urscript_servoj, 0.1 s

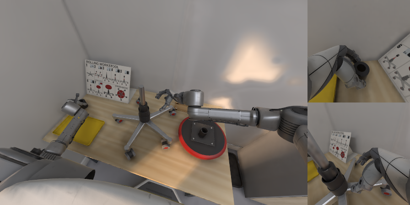R joints 66 37 -90 103 23 -22 108, 584 119 891, -25 62 -75, 91 41 4, 79, tips 11 3 134, 25 98 136, 7 98 135, -11 43 71. L joints 0 38 7 72 -8 -41 117, 541 752 737, 67 5 -74, 7 -100 -1, 68, tips 12 -9 134, 26 -93 135, 7 -93 135, -11 -44 72. Torso joints 728. Base. Head 16 49. Camera 129 23 1424, 63 18 -75, 28 -96 0
servoj([1.1497, 0.6398, -1.5768, 1.7951, 0.4065, -0.3908, 1.8778]) # right
rq_move(60) # right
set_thumb([0.011, 0.003, 0.134]) # right
set_index([0.025, 0.098, 0.136]) # right
set_middle([0.007, 0.098, 0.135]) # right
set_ring([-0.011, 0.043, 0.071]) # right
servoj([0.0001, 0.6573, 0.1190, 1.2525, -0.1371, -0.7242, 2.0425]) # left
rq_move(89) # left
set_thumb([0.012, -0.009, 0.134]) # left
set_index([0.026, -0.093, 0.135]) # left
set_middle([0.007, -0.093, 0.135]) # left
set_ring([-0.011, -0.044, 0.072]) # left
set_torso([0.728])
set_base([0.000, 0.000, 0.0000])
set_head([0.2842, 0.8495])

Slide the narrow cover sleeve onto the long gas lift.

servoj([1.2530, 0.6144, -1.6384, 1.6552, 0.5478, -0.2689, 1.8264]) # right
set_thumb([0.010, 0.003, 0.134]) # right
set_index([0.025, 0.099, 0.136]) # right
set_middle([0.007, 0.099, 0.135]) # right
servoj([0.0120, 0.6490, 0.1181, 1.2306, -0.1531, -0.7128, 2.0488]) # left
rq_move(110) # left
set_thumb([0.013, -0.014, 0.134]) # left
set_index([0.026, -0.087, 0.135]) # left
set_middle([0.007, -0.088, 0.135]) # left
set_ring([-0.011, -0.044, 0.071]) # left
set_base([0.000, 0.000, -0.0002])
